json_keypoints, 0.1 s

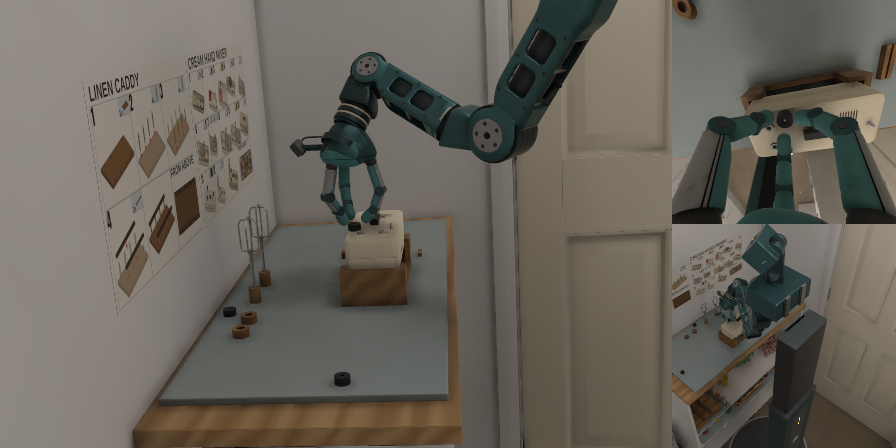R 485 -182 156, 0 0 -100, -66 -76 0, 28, tips 0 -22 152, 19 11 152, -19 11 153. Base. Camera 311 1291 527, 13 -96 -25, -99 -12 -8
{"arm": {"points": [485.2, -181.2, 275.7, 500.6, -163.6, 155.7, 469.3, -199.7, 155.8], "thumb": [0.0, -21.8, 152.3], "index": [19.4, 11.2, 152.1], "middle": [-19.4, 11.2, 152.5]}, "base": [0.0, 0.0, 0.000]}

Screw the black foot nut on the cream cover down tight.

{"arm": {"points": [484.9, -181.4, 272.3, 498.6, -162.3, 152.2, 470.9, -201.5, 152.4], "thumb": [0.0, -21.9, 152.3], "index": [19.5, 11.2, 152.0], "middle": [-19.3, 11.5, 152.5]}, "base": [0.2, 0.0, 0.001]}
